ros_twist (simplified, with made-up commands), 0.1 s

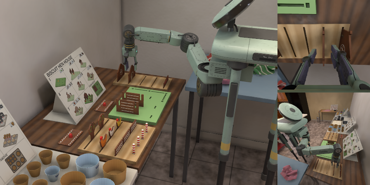R 750 -261 105, 1 -17 -99, 100 4 0, 45. Base. Camera 57 1610 926, 29 -85 -45, -95 -33 1

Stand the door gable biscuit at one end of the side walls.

twist: {linear: {x: 0.000, y: 0.000, z: 0.000}, angular: {x: 0.00, y: 0.00, z: 0.00}}
gripper: {position: 0.033}
cmd_vel: {linear: {x: 0.000, y: 0.000}, angular: {z: 0.00}}
